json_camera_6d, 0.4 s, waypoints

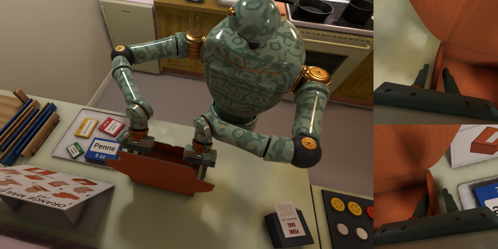R -190 154 705, -14 94 31, -98 -19 11, 35. L 31 199 686, -15 94 31, -98 -19 10, 35. Base. Camera 711, 4 -57 -82
{"right": {"position": [-0.190, 0.154, 0.705], "rotation": [-0.161, 0.284, -0.945, -0.976, -0.185, 0.111], "gripper": 0.035}, "left": {"position": [0.031, 0.199, 0.686], "rotation": [-0.150, 0.285, -0.947, -0.977, -0.188, 0.099], "gripper": 0.035}, "base": [0.000, 0.000, 0.000]}

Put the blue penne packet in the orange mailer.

{"right": {"position": [-0.177, 0.079, 0.673], "rotation": [-0.198, 0.565, -0.801, -0.976, -0.186, 0.111], "gripper": 0.035}, "left": {"position": [0.043, 0.124, 0.653], "rotation": [-0.190, 0.567, -0.802, -0.977, -0.188, 0.098], "gripper": 0.035}, "base": [0.000, 0.000, 0.000]}
